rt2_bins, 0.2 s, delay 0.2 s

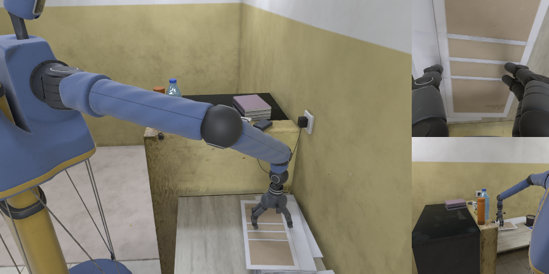R 590 -782 65, -3 4 -100, -66 75 5, 132, tips 0 -93 176, 15 61 178, -15 61 178. Camera -300 -1230 1010, 65 60 -47, 67 -74 -2

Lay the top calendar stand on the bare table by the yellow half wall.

0 113 148 137 107 109 129 65 128 128 128 128 122 128 128 122 128
